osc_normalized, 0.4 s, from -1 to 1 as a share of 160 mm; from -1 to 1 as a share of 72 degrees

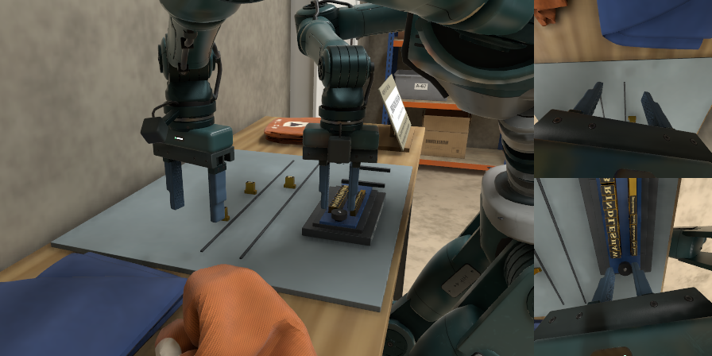R 236 115 68, 0 0 -100, -99 -16 0, 31. L 414 254 90, 0 0 -100, 97 -25 0, 68. Base. Camera 98 796 355, 33 -88 -34, -94 -35 -1

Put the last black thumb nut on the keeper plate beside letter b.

[0.485, -0.379, 0.062, 0.002, -0.001, -0.033, 0.24, -0.001, 0.257, 0.001, 0.000, 0.000, 0.000, -0.24, 0.000, 0.000, 0.000]
